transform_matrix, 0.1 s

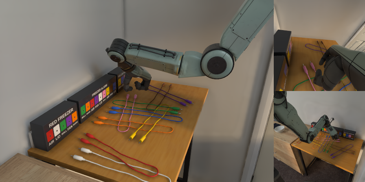R 610 -42 56, 26 -10 -96, -48 -88 -4, 8, tips 22 37 128, 24 76 130, 8 53 90, -13 48 80. Camera 131 798 494, 44 -80 -41, -88 -48 0
matrix: 0.835 -0.482 0.265 0.610 -0.473 -0.875 -0.101 -0.042 0.280 -0.041 -0.959 0.056; gripper: 0.008; thumb: 0.022 0.037 0.128; index: 0.024 0.076 0.130; middle: 0.008 0.053 0.090; ring: -0.013 0.048 0.080

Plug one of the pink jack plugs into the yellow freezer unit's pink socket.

matrix: 0.706 -0.666 0.240 0.615 -0.652 -0.744 -0.147 -0.057 0.276 -0.053 -0.960 0.045; thumb: 0.022 0.037 0.129; ring: -0.013 0.048 0.079
